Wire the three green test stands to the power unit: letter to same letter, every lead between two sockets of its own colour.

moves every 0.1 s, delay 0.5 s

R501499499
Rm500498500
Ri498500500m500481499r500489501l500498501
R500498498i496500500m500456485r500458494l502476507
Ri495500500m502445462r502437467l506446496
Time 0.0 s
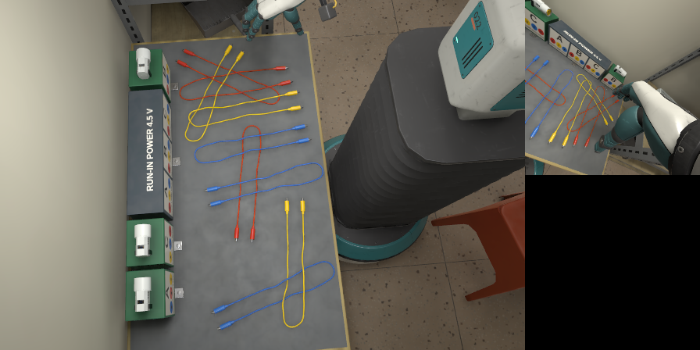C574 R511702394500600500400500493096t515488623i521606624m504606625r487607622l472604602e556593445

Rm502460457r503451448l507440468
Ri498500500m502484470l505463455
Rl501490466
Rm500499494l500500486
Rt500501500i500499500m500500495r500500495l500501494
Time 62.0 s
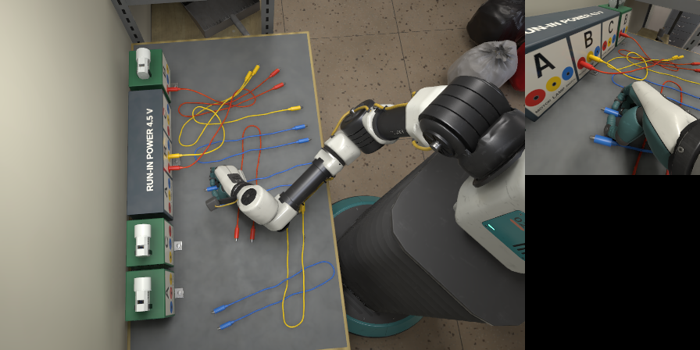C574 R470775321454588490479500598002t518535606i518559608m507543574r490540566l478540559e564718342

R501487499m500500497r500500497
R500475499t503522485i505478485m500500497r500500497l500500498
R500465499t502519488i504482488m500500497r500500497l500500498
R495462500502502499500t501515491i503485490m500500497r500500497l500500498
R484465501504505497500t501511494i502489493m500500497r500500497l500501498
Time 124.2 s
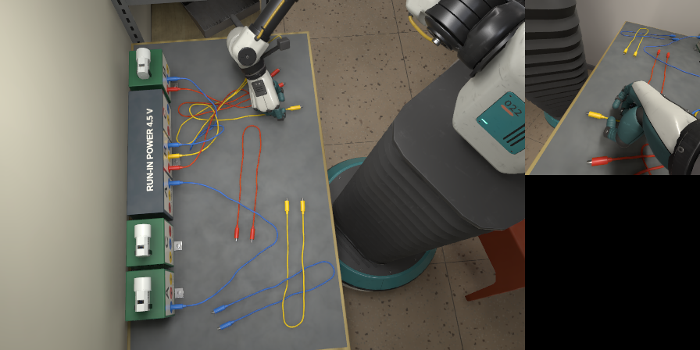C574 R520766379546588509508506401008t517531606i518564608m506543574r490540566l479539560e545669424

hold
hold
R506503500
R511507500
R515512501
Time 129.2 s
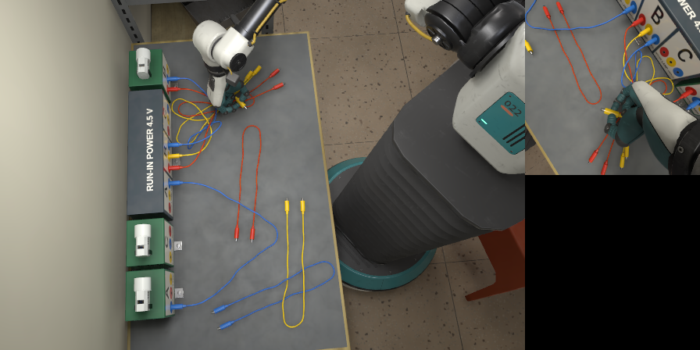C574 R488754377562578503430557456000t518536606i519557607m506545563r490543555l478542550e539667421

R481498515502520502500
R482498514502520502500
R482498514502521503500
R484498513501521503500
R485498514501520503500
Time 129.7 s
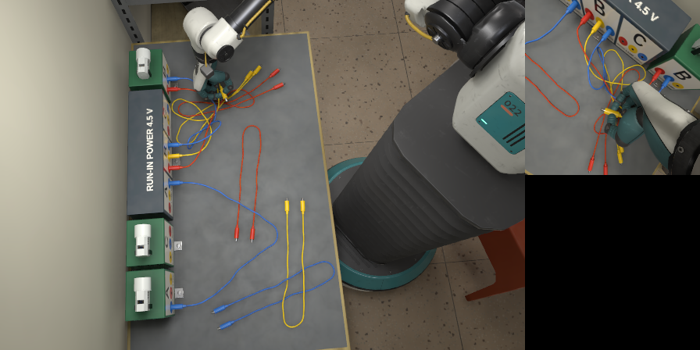C574 R477754384558580486418556486000t518536605i519557607m506545563r490543555l478542550e539667421

R486498513501520503500
R487499514502520504500
R488499513502520504500
R488499512502520504500
R489498510501520505500
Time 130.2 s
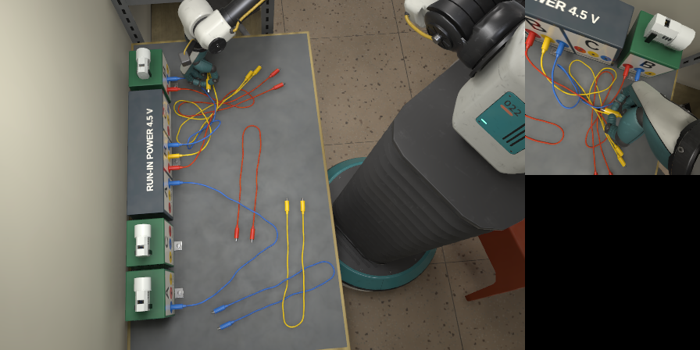C574 R468754390548583471417554514000t518536605i519557607m506545563r490543555l478542550e539668420

R491498509501520505500
R493498508501520505500
R493498507501521505500
R494498507501520505500
R494498507501521505500
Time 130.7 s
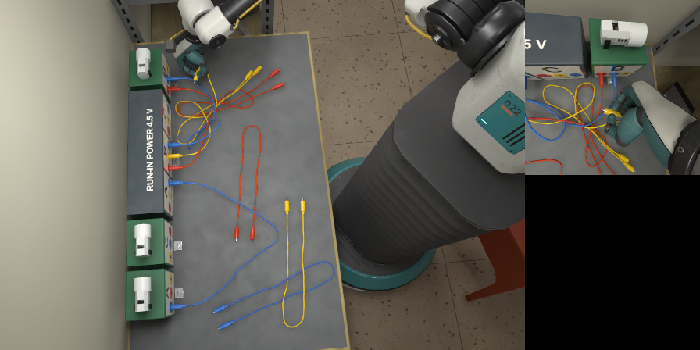C574 R459754397529586458425548546000t518536605i519557607m506545563r490543555l478542550e539668421

R496498507500520504500
R496498506500521504500
R497498506501520504500
R497500506501520504500
R497502506501520504500
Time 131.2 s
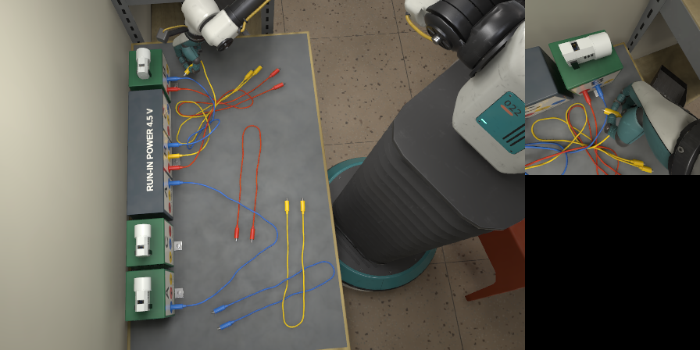C574 R454755402505588453442541570000t518536605i519557607m506545563r490543555l478542550e541668422

R496504505501521504500
R496505504501520503500
R496507504501519502500
R494512503501515502500
R492518501501511501500
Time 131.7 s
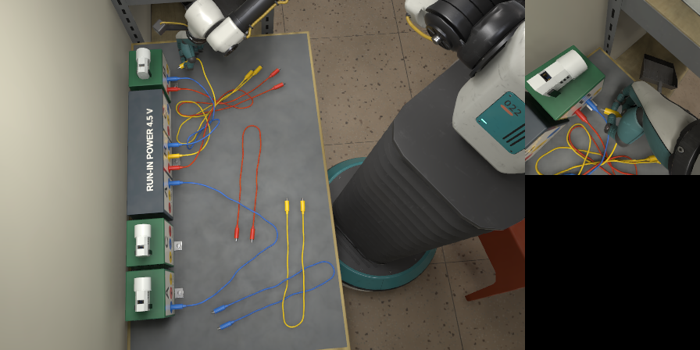C574 R451755405483588456467537587000t518536605i519557607m506545563r490543555l478542550e543674421

R492518500t501510495i502489493
R494514498t502513493i503486491
R497507499t502512494i503487492m500501500
Rt501510495i502489493
hold
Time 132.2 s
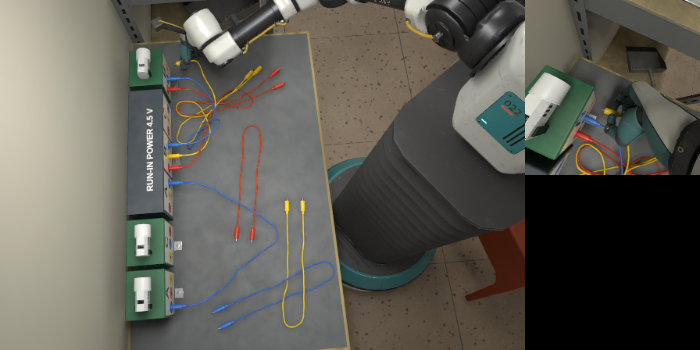C574 R447760408467588465494535593000t518536605i519557607m506545563r490543555l478542550e544689410

hold
hold
R499498499500502502500
R496498499500504502500
R495499499500503502500
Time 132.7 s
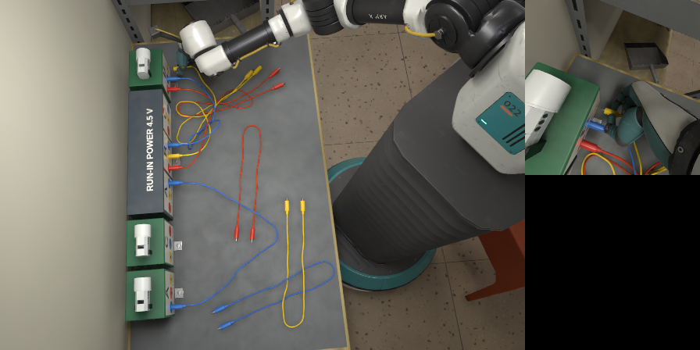C574 R445766408466588466496535594000t518536606i519557607m506545563r490543555l478542550e542694404

R495498498
R496498499
R496497498
R496497498
R496497498t503513493i503487491
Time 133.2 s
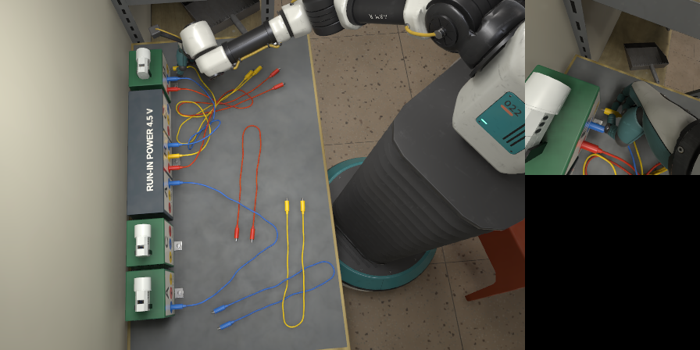C574 R444766408463587467499535594000t518536606i519557607m506545563r490543555l478542550e541695402

Rt503516492i503484490
Rt503518490i504482488
Rt504520488i505480486
Rt504523485i505478483
Rt505524484i506478482
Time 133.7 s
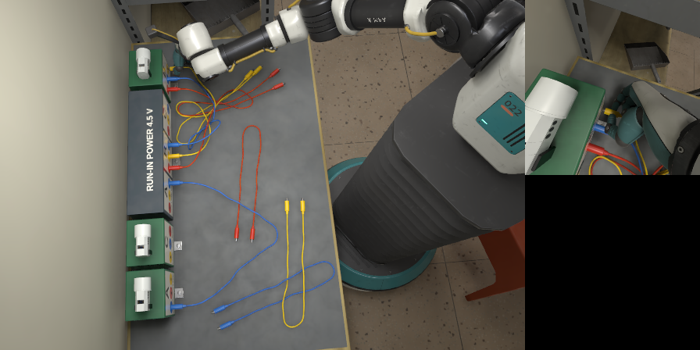C574 R442766408463587468499535594000t518536605i519557607m506545563r490543555l478542550e540696400

R497497498
R495495497
R495496497
R496498496
R496499496
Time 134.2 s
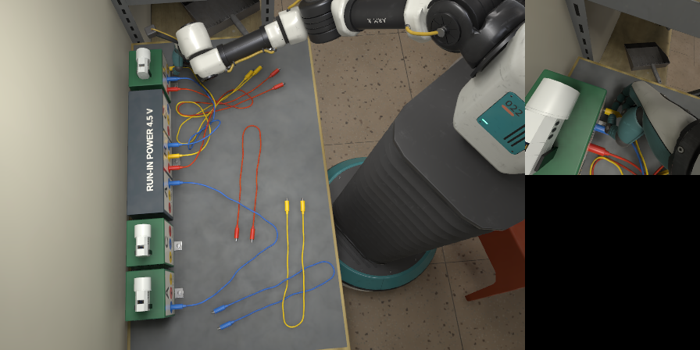C574 R441765408463587468499535594000t518536606i519557607m506545563r490543555l478542550e540696399

R496498497
R496496498
hold
hold
R496496497
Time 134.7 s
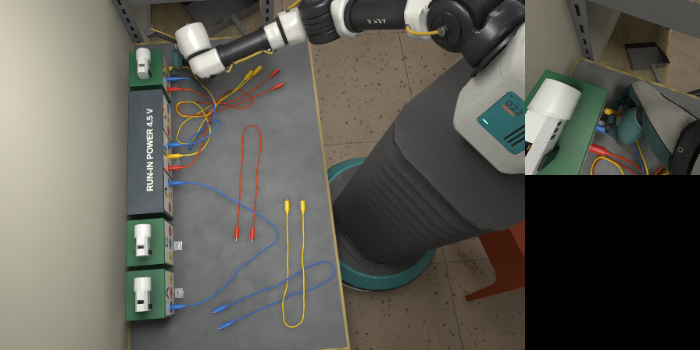C574 R441765408463587468499534594000t518536606i519557607m506545563r490543555l478542550e539696399

R495496497
R493495496
R491495495
R489495494
R488494494
R488494493t504523484i506477483
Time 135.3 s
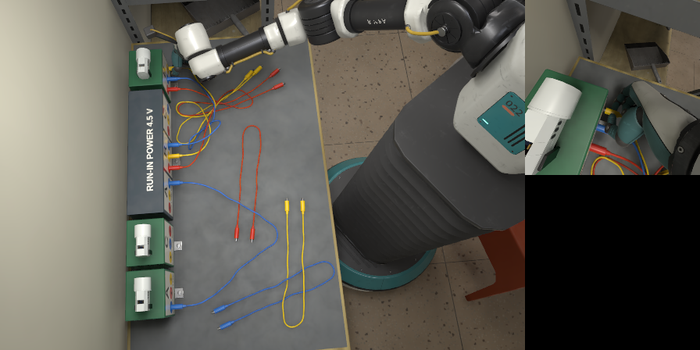C574 R441766407463587468499534594000t518536605i519557607m506545563r490543555l478542550e539696398

R488493492
hold
hold
R497495497
R503496500
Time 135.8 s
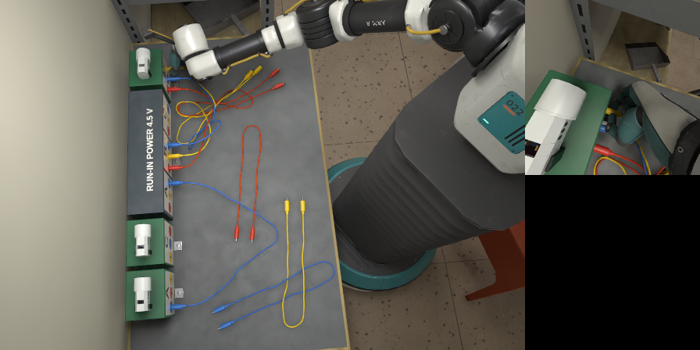C574 R440766407463587468500535594000t517537605i518557607m506545563r490543555l478542550e537696395

R504497500
hold
hold
Rt503518488i504481487
Rt501506496i502493496
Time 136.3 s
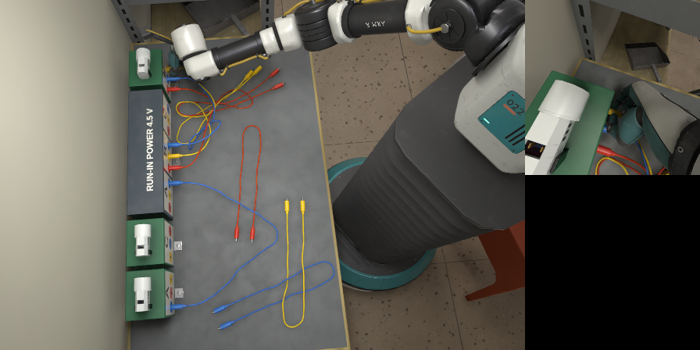C574 R439765407463587468499535594000t516538605i518557608m506545563r490543555l478542550e538696396

Rt500499500i500501500
Rt500497500i499503500
Rt500496501i499503500
Rt500497500
R502498500t500499500
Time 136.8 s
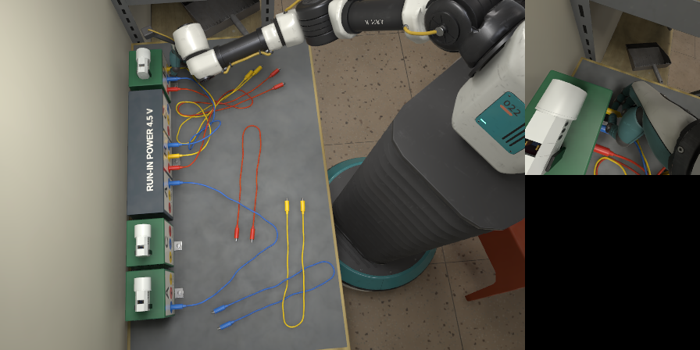C574 R440765407463587467499535594000t517537605i519557608m506545563r490543555l478542550e538696398

R507498501
R512498502
R515497503m500499502r500499501l500499501
R515497502m500499505r501497503l501497503
R510497501t501499501m500500506r500499505l500499504
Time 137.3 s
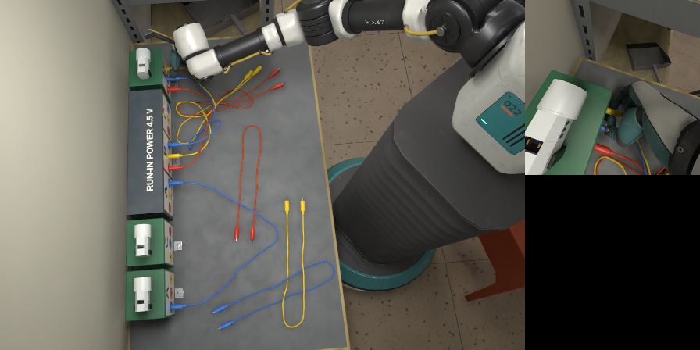C574 R440765407463587467499535594005t517533606i518561609m506545563r490543555l478542550e538696398

Rm500500506r500499504l501498504
Ri500500499m500500505r500499506l501499505
Rm500499504r500499505
Rm500499503r500500504l500501503
R503494501t500498500i500502500m500500502r500500502l500500502
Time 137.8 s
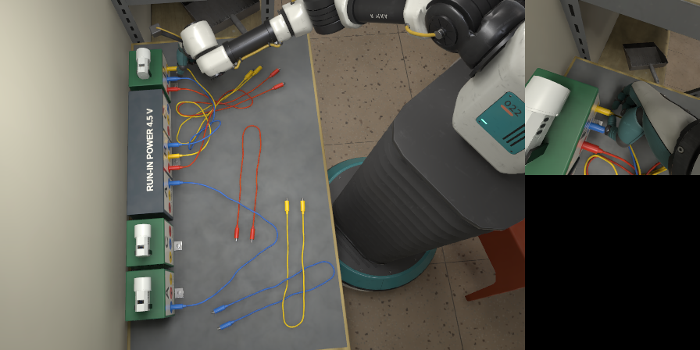C574 R445765408463587468499534594005t517533606i518561608m506545567r490541558l478540553e543694406

R506486503
R511478506501499499500t500498500m500500501
R516473508500497498500
R517476507500492496500
R513485503500487494500
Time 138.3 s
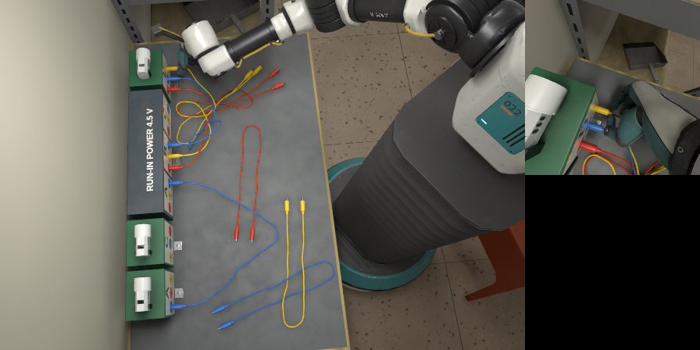C574 R445764408463587467499535594006t518532606i518562608m506543573r490540565l478539559e543693406

R507493501500483492500
R503496501500481491500
R502496501500481491500
R503496500500480491500
R503496499501480492500
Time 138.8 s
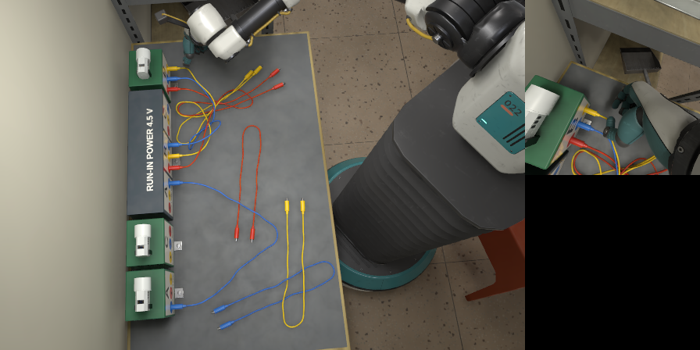C574 R451755412468588466493534594008t518530606i518563608m506544574r490540566l478539559e544678419

R504496499501481492500
R505496499501481493500
R506497499500481493500
R508497499499481493500
R510498499498480492500
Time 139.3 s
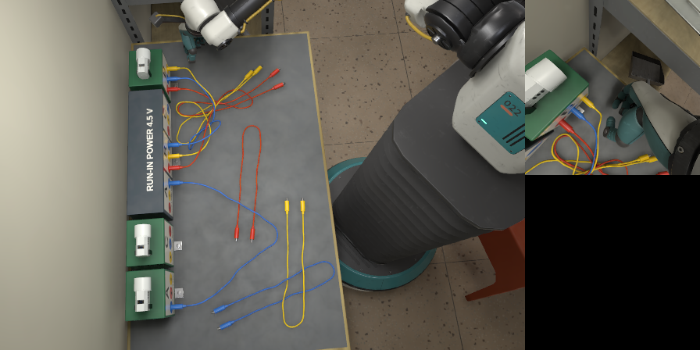C574 R454754412496591459466537586008t518530606i518564608m506544574r490540566l478539559e541670421

R512498500499480493500
R513498499499481493500
R513497499499481493500
R512497498498480493500
R513498498499480494500
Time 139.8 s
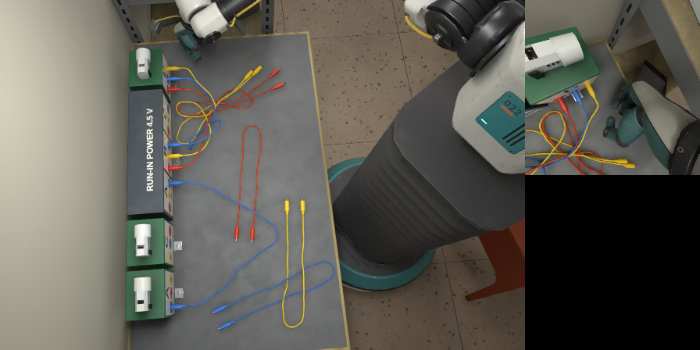C574 R457754412519590461447543573008t518530606i518564608m506544574r490540566l478539559e539671419

R514498498499480494500
R514498499499480494500
R514498499499480494500
R514498498499480494500
R514497498499480494500
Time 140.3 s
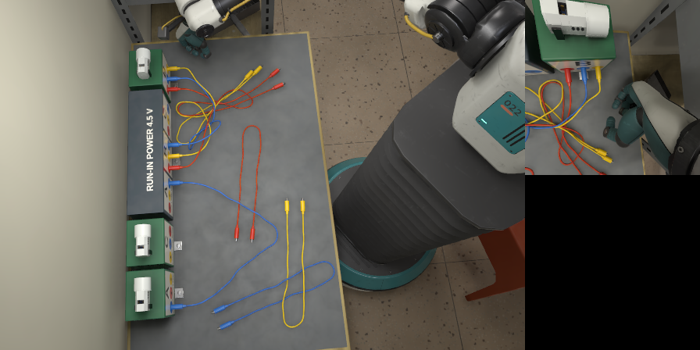C574 R463754412542585469432552551008t518530606i518564608m506544574r490540566l478539559e538671418

R514497498498480495500
R514497499498480495500
R513497498498480495500
R511497496498481496500
R511497495497480496500
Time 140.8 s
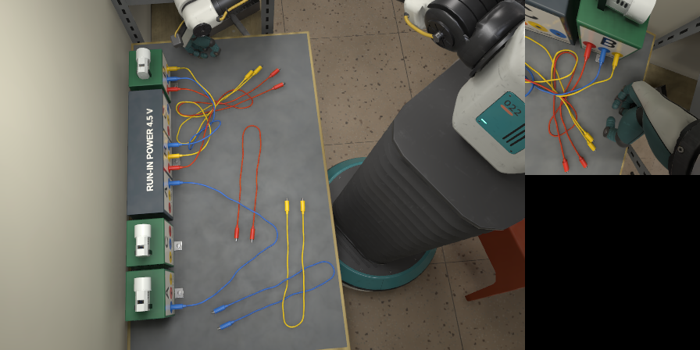C574 R471754412560579487424561522008t518530606i518564608m506544574r490540566l478539559e538672417

R510498495497480496500
R510498495497480497500
R511498494496480498500
R512496495495480498500
R511496495494481497500
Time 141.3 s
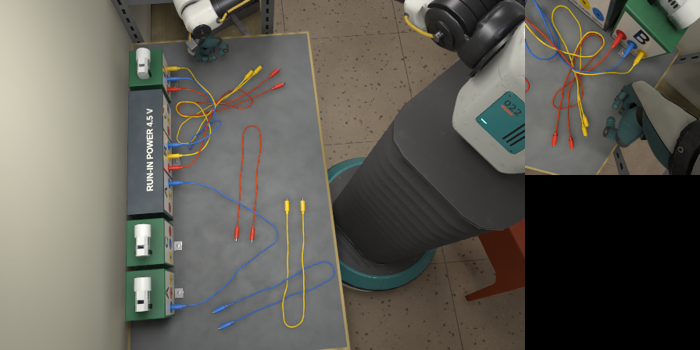C574 R476753412567574506427567493008t518530606i518564608m506544574r490540566l478539559e538672417

R511496495494481497500
R513498494493481497500
R514498495493481497500
R514498495492482496500
R513498497491482496500
